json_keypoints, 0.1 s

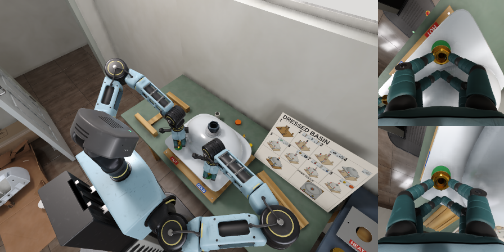R 345 -126 169, 0 1 -100, 91 42 0, 23, tips 18 -19 131, 19 20 131, -19 7 127, -19 -7 127. L 351 100 169, 0 0 -100, 68 73 0, 22, tips 19 20 131, 19 -19 131, -19 -6 126, -19 5 126. Base. Camera 82 -343 1013, 35 47 -81, 73 -68 -7
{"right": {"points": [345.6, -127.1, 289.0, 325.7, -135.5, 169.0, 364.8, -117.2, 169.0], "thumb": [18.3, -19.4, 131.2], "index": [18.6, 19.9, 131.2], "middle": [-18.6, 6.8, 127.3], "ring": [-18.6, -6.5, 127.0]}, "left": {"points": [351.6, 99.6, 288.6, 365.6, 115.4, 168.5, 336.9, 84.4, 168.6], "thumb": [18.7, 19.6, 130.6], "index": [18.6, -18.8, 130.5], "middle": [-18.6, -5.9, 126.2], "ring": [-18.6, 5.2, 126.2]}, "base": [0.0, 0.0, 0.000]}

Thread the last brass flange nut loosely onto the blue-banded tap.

{"right": {"points": [333.0, -128.0, 287.5, 318.9, -124.5, 167.5, 346.5, -130.4, 167.4], "thumb": [18.5, -9.4, 128.2], "index": [18.6, 3.1, 125.3], "middle": [-18.6, 3.6, 126.2], "ring": [-18.6, -3.8, 125.6]}, "left": {"points": [340.1, 94.5, 286.7, 353.4, 97.3, 166.6, 326.4, 92.8, 166.7], "thumb": [18.6, 2.5, 124.5], "index": [18.6, 10.0, 115.6], "middle": [-18.6, 6.1, 120.0], "ring": [-18.6, -5.8, 120.1]}}
